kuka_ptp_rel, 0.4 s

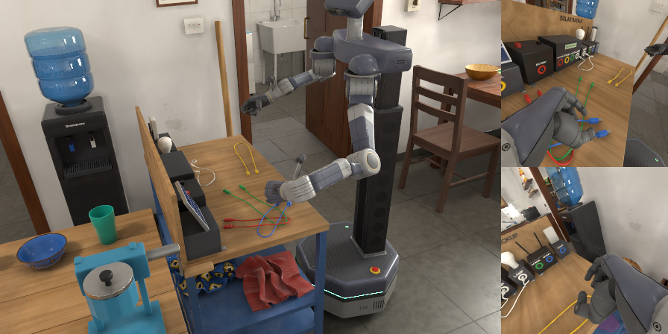R joints 107 67 -117 128 10 -33 121, 446 -271 152, 58 58 -58, 71 -71 0, 12, tips 17 28 106, 17 66 108, 6 44 74, -10 40 66, -21 40 59. L joints 68 52 -46 51 92 -107 -36, 426 382 94, -38 -64 -67, -86 51 -1, 15, tips 15 -25 124, 15 -68 125, 6 -43 74, -10 -41 66, -21 -39 59. Torso joints 564. Base. Camera 686 1536 815, -12 -88 -46, -99 16 -6

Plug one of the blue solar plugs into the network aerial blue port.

L: PTP_REL {A1 -1.27, A2 -0.32, A3 -0.88, A4 -3.31, A5 -1.33, A6 -0.46, A7 -4.67}
